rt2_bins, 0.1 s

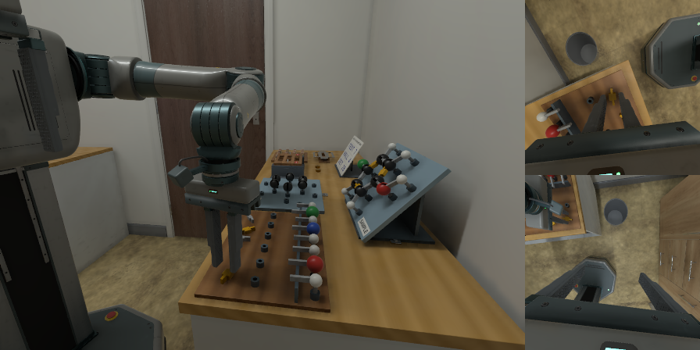R 453 -173 288, 0 0 -100, 0 -100 0, 128. L 593 66 38, -1 0 -100, -100 0 1, 29. Base. Camera 834 -285 337, -40 87 -29, 91 42 -2

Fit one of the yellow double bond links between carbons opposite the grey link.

0 128 128 128 128 128 128 0 128 128 125 128 126 126 197 128 128 128
